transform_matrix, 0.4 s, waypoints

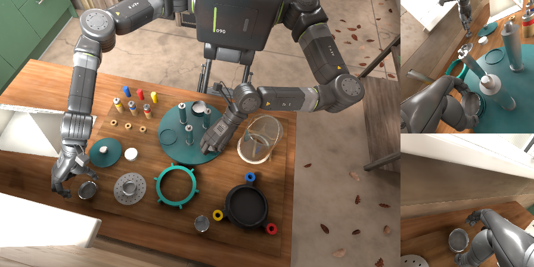R 748 -374 60, 20 21 -96, 71 -70 0, 75, tips 15 2 124, 24 92 126, 6 92 125, -10 40 66, -21 39 60. L 512 13 53, 1 2 -100, -80 60 0, 51, tips 16 -12 125, 24 -79 125, 6 -78 125, -10 -43 56, -22 -41 51. Base. Camera 828 25 755, -44 -8 -89, -21 98 1
right matrix: 0.671 0.713 0.205 0.748 0.681 -0.701 0.212 -0.374 0.295 -0.003 -0.956 0.060; gripper: 0.075; thumb: 0.015 0.002 0.124; index: 0.024 0.092 0.126; middle: 0.006 0.092 0.125; ring: -0.010 0.040 0.066; little: -0.021 0.039 0.060
left matrix: -0.603 -0.798 0.007 0.512 -0.798 0.603 0.017 0.013 -0.018 0.005 -1.000 0.053; gripper: 0.051; thumb: 0.016 -0.012 0.125; index: 0.024 -0.079 0.125; middle: 0.006 -0.078 0.125; ring: -0.010 -0.043 0.056; little: -0.022 -0.041 0.051
base: 0.000 0.000 0.000

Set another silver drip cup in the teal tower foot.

right index: 0.024 0.092 0.125; middle: 0.006 0.091 0.125
left matrix: -0.602 -0.798 0.007 0.512 -0.798 0.602 0.017 0.013 -0.018 0.005 -1.000 0.045; gripper: 0.037; thumb: 0.016 -0.025 0.123; index: 0.023 -0.072 0.124; middle: 0.006 -0.072 0.123; ring: -0.010 -0.044 0.055; little: -0.021 -0.041 0.051
